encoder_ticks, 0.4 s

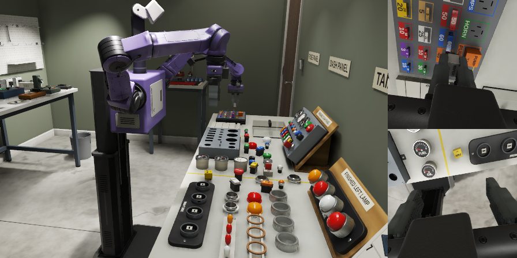R joints 168 51 32 103 -9 -117 70, 431 -310 304, 0 0 -100, 0 -100 0, 94. L joints 144 25 -30 79 19 -68 70, 476 567 107, 0 -1 -100, 100 0 0, 14. Torso joints 710. Base. Camera 535 -1384 520, -16 94 -29, 99 17 1
3965,2624,2417,3221,1942,717,2842,94,3688,2335,1706,2949,2263,1270,2847,14,710,0,0,2048

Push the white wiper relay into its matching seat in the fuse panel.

3965,2625,2417,3221,1941,717,2842,94,3579,2464,1716,2741,2274,1199,2797,0,710,0,0,2048
